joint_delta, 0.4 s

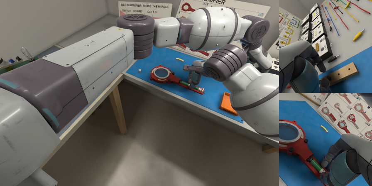R joints 81 32 -60 116 34 -88 52, 689 -4 26, -1 -1 -100, 97 25 -1, 12, tips 21 44 152, 30 77 155, 6 75 154. L joints 109 6 -86 61 92 -51 -37, 862 -227 35, 18 2 -98, -11 99 0, 8, tips 24 -38 133, 26 -78 136, 9 -54 92. Torso joints 421. Base. Camera 204 34 501, 53 27 -80, 46 -89 0

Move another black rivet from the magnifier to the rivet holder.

R490501492493486515499497t500501501i500495499m500500500 L510571513552536467482499t501499500i500500500m500500500 B500500500
